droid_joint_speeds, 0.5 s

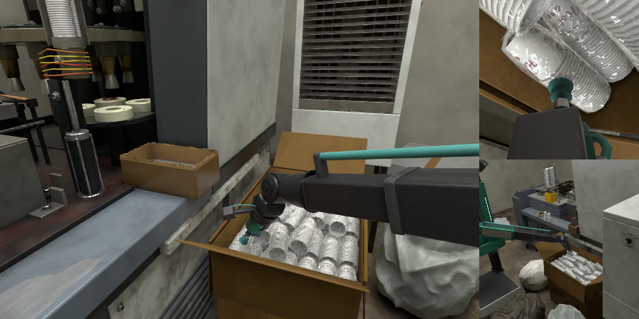R joints -59 72 146 146 19 -48 80, 434 716 482, 1 47 -88, -51 -76 -41, 40. Torso joints 395. Camera -124 483 945, 86 37 -36, 38 -92 -2

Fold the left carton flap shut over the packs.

[-0.04, 0.15, -0.049, -0.049, -0.18, 0.03, -0.05, 0.00, 0.000]
